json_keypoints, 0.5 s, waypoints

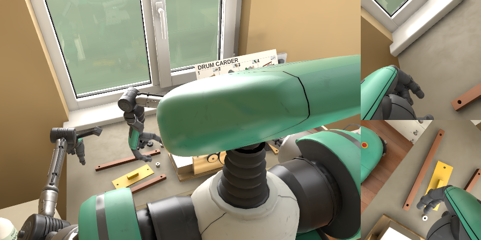R 499 60 998, 0 -67 -74, 1 74 -67, 62, tips 15 8 124, 24 85 125, 6 85 125, -10 40 66, -21 39 60. L 641 321 923, 0 1 -100, -100 -1 0, 17, tips 15 -24 125, 15 -70 125, 6 -43 74, -10 -40 66, -22 -39 60. Base. Camera -222 167 1655, 77 -22 -59, -31 -95 -5
{"right": {"points": [499.4, 140.7, 1086.7, 498.5, 29.5, 1025.7, 499.4, 90.1, 970.4], "thumb": [15.0, 8.3, 124.5], "index": [23.8, 85.4, 125.5], "middle": [6.0, 85.5, 125.2], "ring": [-9.5, 40.3, 66.2], "little": [-21.3, 39.1, 59.8]}, "left": {"points": [641.8, 319.8, 1043.4, 622.7, 320.6, 923.4, 660.1, 320.8, 923.3], "thumb": [15.3, -24.0, 124.7], "index": [15.3, -69.7, 125.4], "middle": [6.1, -43.3, 74.2], "ring": [-9.8, -40.3, 66.2], "little": [-21.6, -38.7, 59.9]}, "base": [0.0, 0.0, 0.000]}

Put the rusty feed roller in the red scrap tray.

{"right": {"points": [500.7, 135.9, 1086.5, 499.6, 25.0, 1024.9, 500.5, 86.1, 969.8], "thumb": [15.0, 8.0, 124.4], "index": [23.8, 85.0, 125.4], "middle": [5.9, 85.6, 125.1], "ring": [-9.5, 40.2, 66.1], "little": [-20.9, 38.4, 59.3]}, "left": {"points": [643.3, 314.9, 1044.0, 623.8, 316.3, 924.1, 661.5, 316.6, 923.9], "thumb": [15.2, -24.2, 124.7], "index": [15.2, -69.2, 125.3], "middle": [5.7, -43.7, 73.8], "ring": [-9.9, -39.9, 65.8], "little": [-21.4, -38.7, 59.9]}, "base": [20.4, -121.8, 0.001]}
